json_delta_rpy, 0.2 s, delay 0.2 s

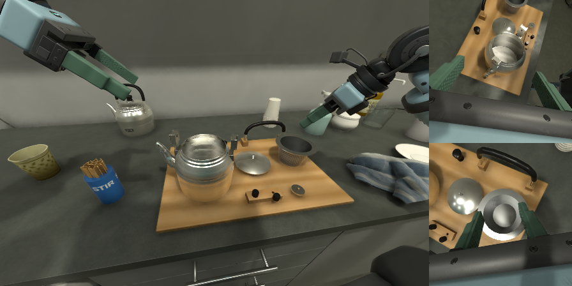R 477 -388 170, 48 28 -83, 51 -86 1, 56. L 491 61 291, 4 -71 -70, -100 -7 0, 110. Base. Head -15 34. Camera 178 -23 347, 80 -21 -56, -26 -97 0

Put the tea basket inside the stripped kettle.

{"right": {"position": {"x": 1.9, "y": 1.9, "z": -14.6}}}
